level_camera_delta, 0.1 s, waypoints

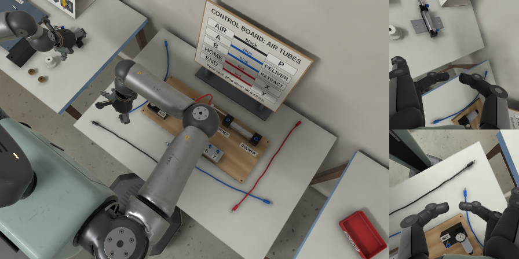R -317 1021 390, -36 93 -11, -49 -9 87, 17, tips 0 -18 129, 23 103 129, 0 16 131, -23 102 129. L -488 941 678, 7 82 57, 84 -36 41, 17, tips 0 18 129, 23 -95 135, 0 -16 131, -23 -95 135. Base. Camera 1182, -1 95 30, 100 1 0

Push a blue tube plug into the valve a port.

R505500498500500500500t500500500i500500500m500500500r500500500 L505499499500500500500t500500500i500496496m500500500r500496496 B487534501
